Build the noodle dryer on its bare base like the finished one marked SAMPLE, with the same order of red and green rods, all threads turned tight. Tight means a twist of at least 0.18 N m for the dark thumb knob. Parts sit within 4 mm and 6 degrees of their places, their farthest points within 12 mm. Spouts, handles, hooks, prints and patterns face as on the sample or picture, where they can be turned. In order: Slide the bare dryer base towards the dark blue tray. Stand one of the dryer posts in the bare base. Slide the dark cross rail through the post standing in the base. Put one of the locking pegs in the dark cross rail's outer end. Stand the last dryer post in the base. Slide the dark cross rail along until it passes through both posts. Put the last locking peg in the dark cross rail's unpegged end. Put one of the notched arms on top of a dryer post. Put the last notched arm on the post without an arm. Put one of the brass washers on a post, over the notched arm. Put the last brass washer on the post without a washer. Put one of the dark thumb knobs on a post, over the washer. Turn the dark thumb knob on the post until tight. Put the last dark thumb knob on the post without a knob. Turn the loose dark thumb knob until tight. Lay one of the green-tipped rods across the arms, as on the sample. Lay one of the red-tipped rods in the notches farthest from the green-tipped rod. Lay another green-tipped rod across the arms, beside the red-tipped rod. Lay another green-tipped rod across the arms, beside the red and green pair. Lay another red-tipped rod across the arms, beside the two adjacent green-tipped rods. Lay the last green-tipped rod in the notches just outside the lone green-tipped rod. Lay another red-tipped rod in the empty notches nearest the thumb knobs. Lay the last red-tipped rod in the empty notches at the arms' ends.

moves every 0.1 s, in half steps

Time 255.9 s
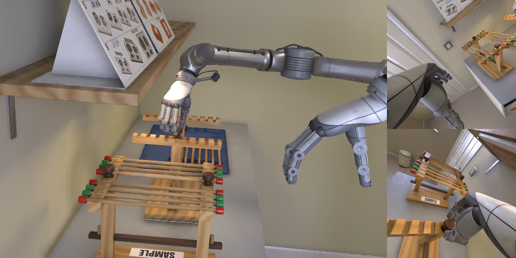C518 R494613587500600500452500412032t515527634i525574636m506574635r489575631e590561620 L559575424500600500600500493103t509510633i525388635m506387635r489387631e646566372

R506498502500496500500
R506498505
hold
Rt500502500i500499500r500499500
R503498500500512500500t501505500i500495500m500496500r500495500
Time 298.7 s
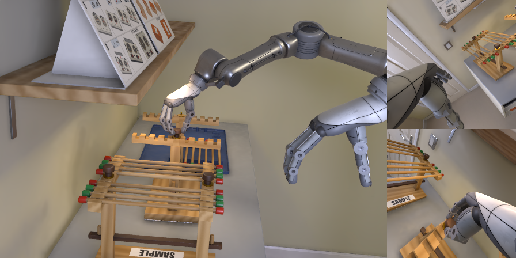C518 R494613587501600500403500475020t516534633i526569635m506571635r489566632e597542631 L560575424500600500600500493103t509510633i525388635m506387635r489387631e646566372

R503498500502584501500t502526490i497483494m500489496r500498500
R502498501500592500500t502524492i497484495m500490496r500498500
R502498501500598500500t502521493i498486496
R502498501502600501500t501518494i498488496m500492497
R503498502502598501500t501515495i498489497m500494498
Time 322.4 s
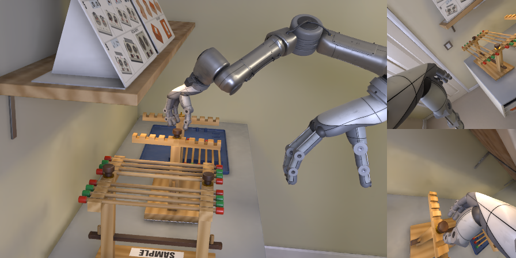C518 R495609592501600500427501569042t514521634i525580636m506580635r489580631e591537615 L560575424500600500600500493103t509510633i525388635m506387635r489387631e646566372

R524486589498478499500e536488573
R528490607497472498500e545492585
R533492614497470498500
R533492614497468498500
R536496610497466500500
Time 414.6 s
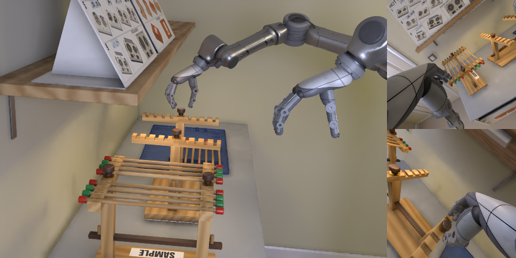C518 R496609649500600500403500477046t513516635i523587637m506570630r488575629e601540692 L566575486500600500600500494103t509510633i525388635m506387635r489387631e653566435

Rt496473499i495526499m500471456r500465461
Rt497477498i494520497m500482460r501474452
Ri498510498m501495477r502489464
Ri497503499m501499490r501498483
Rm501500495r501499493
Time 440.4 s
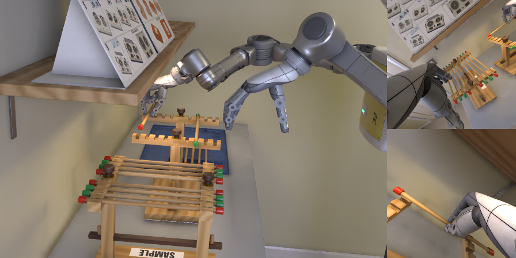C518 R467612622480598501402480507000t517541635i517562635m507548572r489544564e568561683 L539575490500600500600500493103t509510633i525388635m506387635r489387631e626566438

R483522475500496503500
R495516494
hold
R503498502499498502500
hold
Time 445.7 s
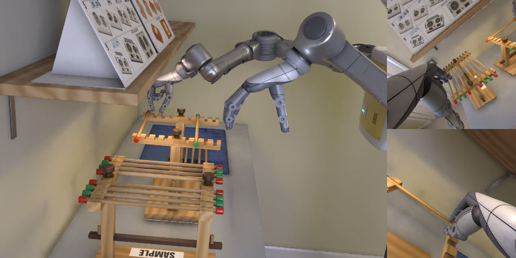C518 R475612642490599502401490505005t516536635i517566636m507548579r489543571e574558696 L539575491500600500600500493103t509510633i525388635m506387635r489387631e626566438

R547500601500498483500m500499501
R550502598501498486500
R551504599501498486500
R554508599501496486500e547484554
R554510599499496487500e549482551
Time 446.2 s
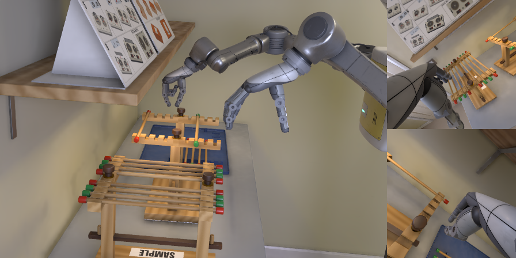C518 R489613668502600502400502502004t516536635i517566636m507547580r489543571e587553713 L539575490500600500600500493103t509510633i525388635m506387635r489387631e626566438

R555514597499496487500
R552522595498496489500
R549530593497496490500
R543544591498496493500
R535556588498498496500
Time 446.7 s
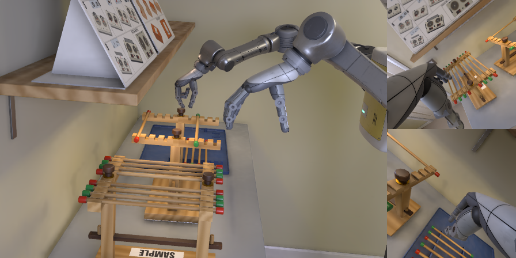C518 R500621690510600501400510499004t516536635i517566636m507547580r489543571e602553726 L539575491500600500600500493103t509510633i525388635m506387635r489387631e626566438

R525570581496500499500e526526522
R517580572496500502500e521530515
R508586568496502505500
R497588562498502506500
R485584558500502507500
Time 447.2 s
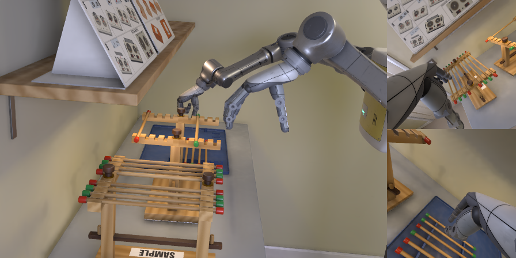C518 R503644710508600497400508499004t516536635i517566636m507547580r489543571e607562730 L539575491500600500600500493103t509510633i525388635m506387635r489387631e626566438

R479588556501504506500
R473588554502504507500
R468586554502504507500e463562466
R465582551502504507500e453562456
R464576546502504507500e452564447
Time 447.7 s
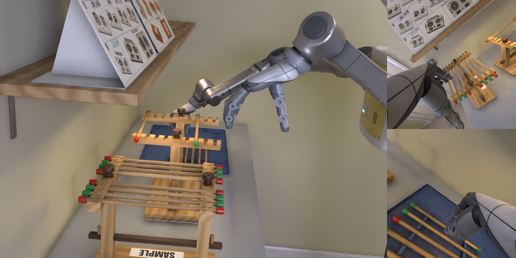C518 R494667725503600498400503502004t516536635i517566636m507547580r489543571e600577724 L539575491500600500600500493103t509510633i525388635m506387635r489387631e626566438

R470566538505504506500
R476548529504504505500
R484528518
R495512506
hold
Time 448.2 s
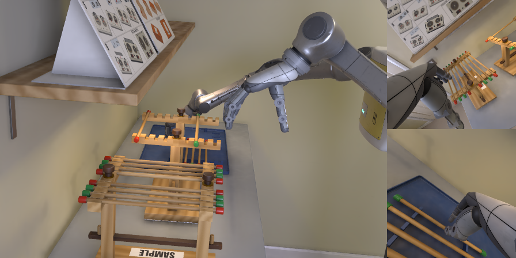C518 R489677730501600499400501504004t516536635i517566636m507547580r489543571e593588715 L539575491500600500600500493103t509510633i525388635m506387635r489387631e626566438

R502496497502500501500
hold
hold
R503498500
hold
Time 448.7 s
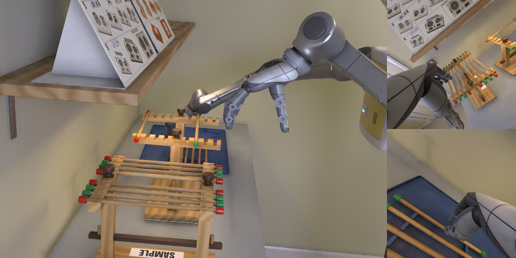C518 R489677730500600500400500504004t516536635i517566636m507547580r489543571e592588714 L539575491500600500600500493103t509510633i525388635m506387635r489387631e626566438

hold
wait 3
R504496495
R505496494
hold
hold
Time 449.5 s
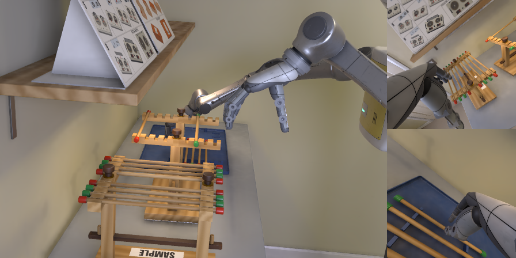C518 R489676730500600500400500504004t516536635i517566636m507547580r489543571e593587715 L539575491500600500600500493103t509510633i525388635m506387635r489387631e626566438

hold
R504514498
R504530498
R504534498
R506528499502500501500
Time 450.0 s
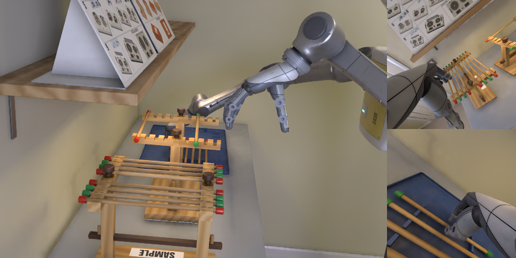C518 R489682730500600500400500504004t516536635i517566636m507547580r489543571e591592712 L539575491500600500600500493103t509510633i525388635m506387635r489387631e626566438

R504516501
hold
hold
hold
Rt501505500i501496500
Rt501506500i501495500
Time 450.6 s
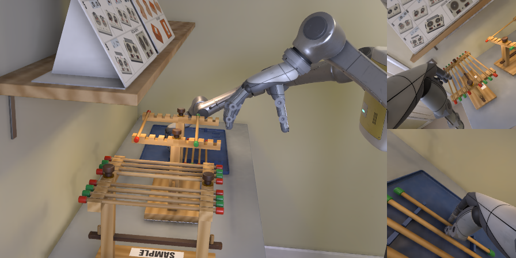C518 R489684730500600500400500504003t516537635i517565636m507547580r489543571e591594710 L539575491500600500600500493103t509510633i525388635m506387635r489387631e626566438

Rt501506500i501495500
Rt500502499i500498499
Rt501506498i501495498m500500499r500500499
Rt501507498i501494498m500500496r500500497
Rt501507498
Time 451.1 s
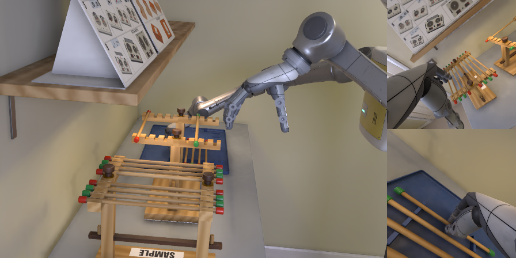C518 R489684730500600500400500504000t517540635i518562635m507547579r489543570e591594710 L539575491500600500600500493103t509510633i525388635m506387635r489387631e626566438

Rm500500497r500500497
Rt501507498m500500497r500500497
Rm500500497r500500497
hold
R504486498m500500497r500501498
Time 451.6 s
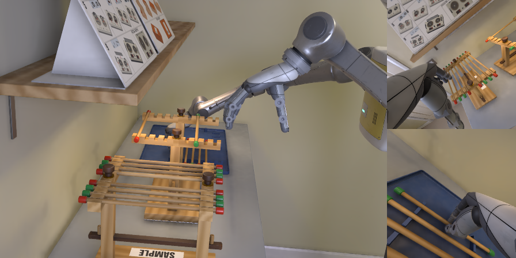C518 R489684730500600500400500504000t517540635i518562636m507547574r489543565e591594710 L539575491500600500600500493103t509510633i525388635m506387635r489387631e626566438

R504466498
R503442492498498503500e510456530
R502422484496496505500
R502408474496494509500
R499400464492492514500
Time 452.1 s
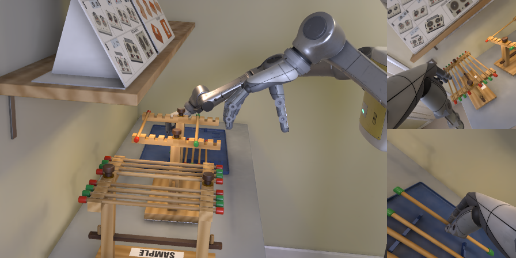C518 R488669727496600499400496501000t517540635i518562636m507547572r489544564e596582719 L539575491500600500600500493103t509510633i525388635m506387635r489387631e626566438

R496396458491492516500
R495396456491492516500
R494398454491494516500
R494396451494496515500e519464519
R495398449495500514500e517468515
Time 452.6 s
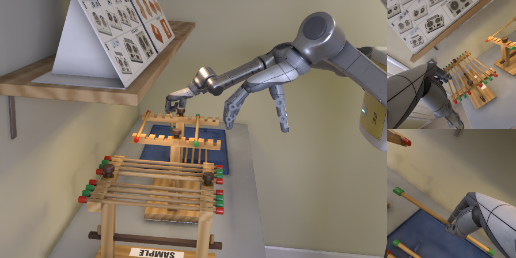C518 R486642715482598492402482496000t517540635i518562636m507547572r489544564e604570728 L539575491500600500600500493103t509510633i525388635m506387635r489387631e626566438

R495400449498504513500e515476511
R493406442499506512500
R491414431498510509500
R490428419498512506500
R491444407499514504500
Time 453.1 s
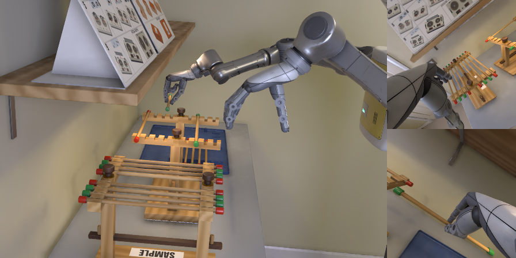C518 R483618699473596493404473504000t517540635i518562636m507547572r489544564e605567729 L539575491500600500600500493103t509510633i525388635m506387635r489387631e626566438

R491460397500514500500
R490472391501514496500e445504457
R490482389499514494500e436502448
R490488389499512494500
R490492389501508496500
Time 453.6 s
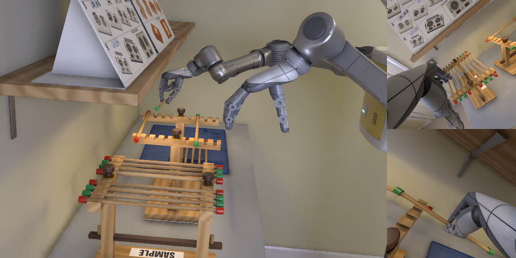C518 R479612670475597496404476516000t517540635i518562636m507547572r489544564e592568718 L539575491500600500600500493103t509510633i525388635m506387635r489387631e626566438

R489494390504504495500
R489496390504500495500e439500428
R489496390502496497500e441500425
R488498392504494498500e447500424
R488498392506490499500
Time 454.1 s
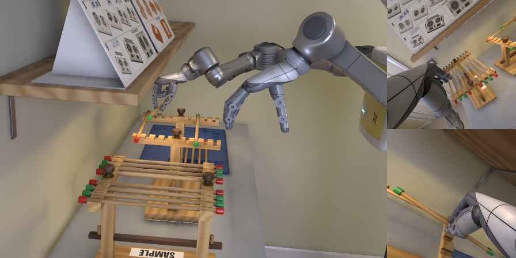C518 R476611641478598499403479515000t517540635i518562636m507547572r489544564e577569700 L539575490500600500600500493103t509510633i525388635m506387635r489387631e626566438

R488500397506488499500
R489498407504488501500
R492506427504490501500
R495516452
R499516477500498500500e492508474
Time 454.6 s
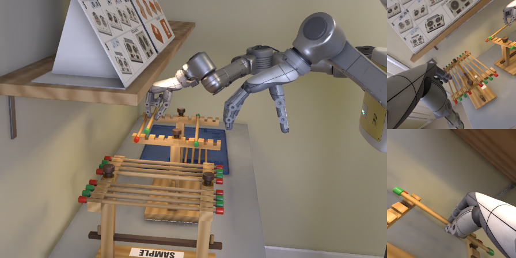C518 R472613619479598501402479506000t517540635i518562636m507547572r489544564e569571684 L539575490500600500600500493103t509510633i525388635m506387635r489387631e626566438

R502510494e497502488
hold
hold
hold
hold
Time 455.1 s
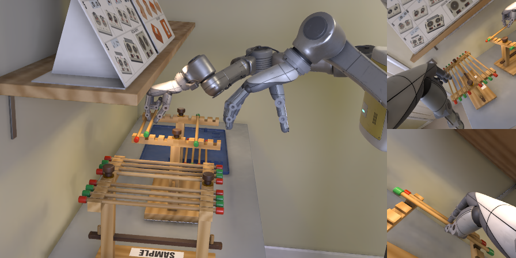C518 R472615618479598501402479505000t517540635i518562636m507547572r489544564e569571683 L539575490500600500600500493103t509510633i525388635m506387635r489387631e626566438

hold
hold
hold
hold
hold
